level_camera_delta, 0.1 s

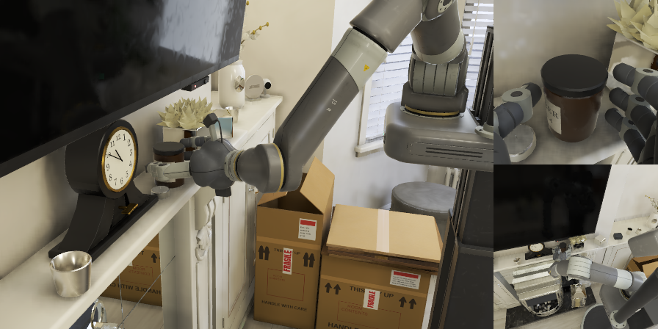R -151 364 975, -76 21 62, 63 0 77, 79, tips 0 -52 176, 30 50 178, 0 50 178, -30 50 178. Camera 1504, 1 35 94, 100 -2 0

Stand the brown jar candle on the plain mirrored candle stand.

R500500500500500500501t500500500i500499500m500500500r500499500
